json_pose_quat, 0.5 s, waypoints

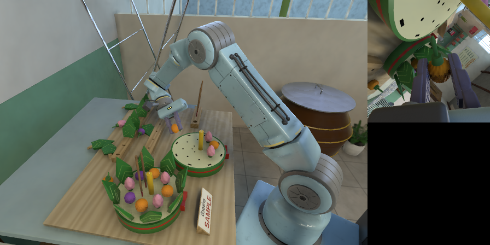R 488 -21 112, -71 44 -55, -70 -45 55, 23. Base. Camera 121 448 547, 47 -68 -56, -82 -57 1
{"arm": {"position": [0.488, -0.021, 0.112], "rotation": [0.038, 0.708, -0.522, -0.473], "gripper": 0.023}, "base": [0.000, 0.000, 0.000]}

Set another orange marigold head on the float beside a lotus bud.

{"arm": {"position": [0.452, -0.060, 0.116], "rotation": [-0.098, 0.733, -0.325, -0.590], "gripper": 0.019}}
